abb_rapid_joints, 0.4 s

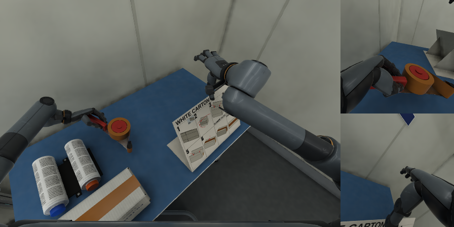R joints 25 55 -33 132 18 -65 52, 577 -131 1162, 40 10 -91, 88 23 42, 96, tips 17 -37 106, 32 130 106, 6 131 108, -20 131 104. L joints 16 55 -16 71 114 -64 -26, 539 344 911, -23 -66 -72, -93 36 -2, 16, tips 17 -30 124, 25 -62 125, 6 -62 124, -14 -63 120. Torso joints 769. Base. Head 0 52. Camera 126 0 1517, 62 0 -78, 0 -100 0
T_ROB_R: MoveAbsJ [25.4,55.4,-32.7,132.4,18.0,-64.7,51.9], vmax, fine, tool0;
T_ROB_R: g_MoveTo 96.0;
T_ROB_R: Set_thumb [16.8,-36.8,106.2];
T_ROB_R: Set_index [31.8,129.9,106.2];
T_ROB_R: Set_middle [5.6,130.7,107.5];
T_ROB_R: Set_ring [-20.5,130.8,104.2];
T_ROB_L: MoveAbsJ [15.6,54.7,-16.1,71.2,114.1,-64.5,-26.3], vmax, fine, tool0;
T_ROB_L: g_MoveTo 15.8;
T_ROB_L: Set_thumb [17.2,-29.6,123.7];
T_ROB_L: Set_index [24.8,-61.6,125.0];
T_ROB_L: Set_middle [5.6,-62.1,124.3];
T_ROB_L: Set_ring [-14.0,-62.7,120.4];
Set_torso [769.2];
Set_base [0.0,0.0,0.0];
Set_head [0.1,51.7];

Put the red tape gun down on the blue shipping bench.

T_ROB_R: MoveAbsJ [25.2,55.5,-32.6,132.5,18.0,-64.7,51.9], vmax, fine, tool0;
T_ROB_R: Set_thumb [16.7,-37.4,105.5];
T_ROB_R: Set_index [31.8,130.2,105.3];
T_ROB_R: Set_middle [5.6,130.9,107.1];
T_ROB_R: Set_ring [-21.0,130.7,104.5];
T_ROB_L: MoveAbsJ [13.8,49.9,-15.2,65.4,116.5,-60.4,-35.1], vmax, fine, tool0;
T_ROB_L: g_MoveTo 0.8;
T_ROB_L: Set_thumb [21.8,-64.5,108.7];
T_ROB_L: Set_index [23.8,-40.3,115.9];
T_ROB_L: Set_middle [5.6,-50.2,119.1];
T_ROB_L: Set_ring [-15.0,-59.6,119.6];
Set_head [0.1,51.8];
